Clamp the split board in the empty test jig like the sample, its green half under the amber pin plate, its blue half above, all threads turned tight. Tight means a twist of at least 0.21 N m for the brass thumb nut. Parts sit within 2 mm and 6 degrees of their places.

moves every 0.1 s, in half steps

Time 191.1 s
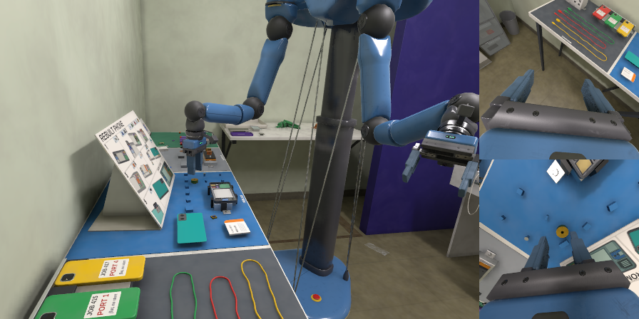C517 R465598526500600501463501407044e520542583 L607555400446564446429500571094e623546504

R500506487498490501500
hold
hold
hold
hold
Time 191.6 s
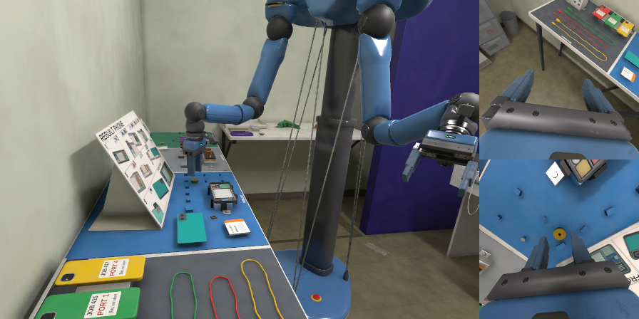C517 R465599524500600500467500406044e520542582 L607555400446564446429500571094e623546504

R498516501
R500532500
R500532500
R500526500
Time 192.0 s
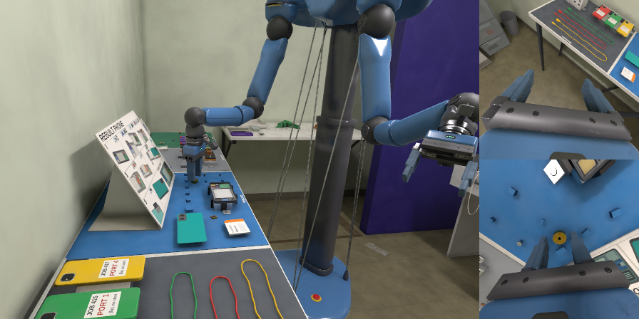C517 R465604524500600501467500406044e520541582 L607555400446564446429500571094e623546504

R500520500
R500516500
R500510500
hold
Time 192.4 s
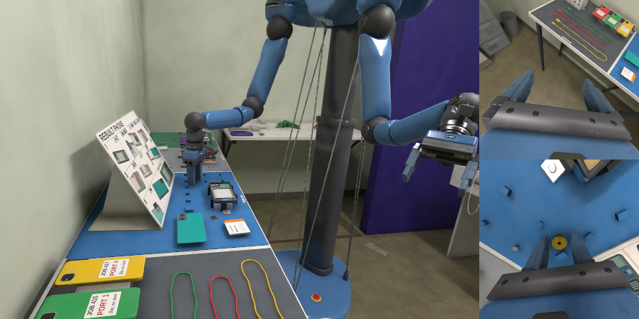C517 R465608524500600500467500406044e520541582 L607555400446564446429500571094e623546504

hold
R501498502500500500460
R501498502500500500460
R500500500500500500460
R500500500500500500463
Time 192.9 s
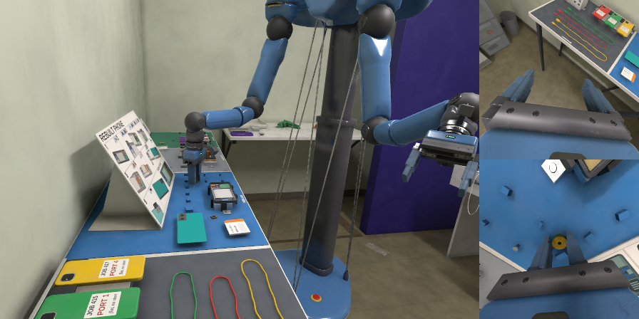C517 R465608524500600500467500406027e520541582 L607555400446564446429500571094e623546504

hold
hold
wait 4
R500480500
R501460502500496500500
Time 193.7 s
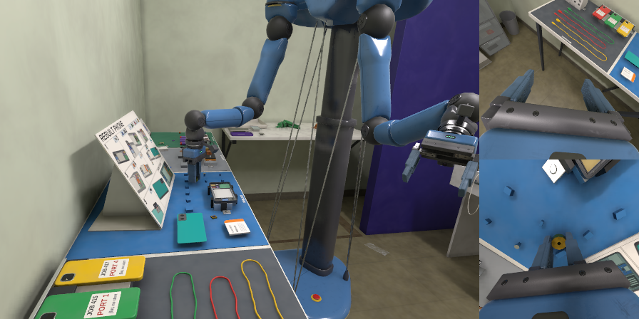C517 R465605524500600500467500406027e520542582 L607555400446564446429500571094e623546504

R502448517500484500500
R505446536500468500500
R507454553501452497500
R507466562502444499500
